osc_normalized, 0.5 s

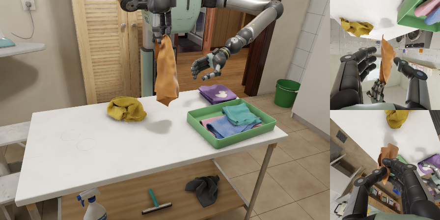R 563 -273 1165, 14 -1 -99, -76 64 -11, 0, tips 0 -4 143, 23 3 144, 0 13 147, -23 3 144. L 510 -59 982, 25 -88 -41, 96 28 0, 40, tips 0 29 145, 23 -28 146, 0 -28 147, -23 -29 146. Base. Camera 1327 -592 1374, -78 36 -51, 40 92 3

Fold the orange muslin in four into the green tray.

[-0.003, -0.008, -0.006, 0.000, 0.000, 0.000, 1.00, 0.000, 0.000, 0.000, 0.000, 0.000, 0.000, 0.000, 0.000, 0.000, 0.000, 0.000, 0.000, -0.001, -0.002, -0.010, 0.000, 0.000, 0.000, 0.37, 0.000, 0.000, 0.000, 0.000, 0.000, 0.000, 0.000, 0.000, 0.000, 0.000, 0.000, 0.000, 0.000, 0.000, 0.000]
